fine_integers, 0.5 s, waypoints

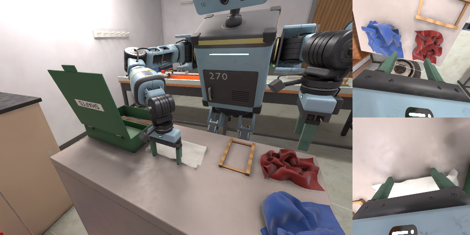R 546 -115 19, 0 0 -100, -1 -100 0, 98. L 488 273 177, 1 0 -100, -100 1 -1, 70. Base. Camera 943 169 420, -78 -45 -44, -48 88 -5
54555,-11507,1912,31409,-123,-8,9834,48763,27314,17742,-22048,22292,-41,7043,0,0,0

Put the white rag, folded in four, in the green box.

52466,-11635,4408,31390,-203,-3,6648,48727,27291,17750,-22046,22290,-44,7043,3,-13,0
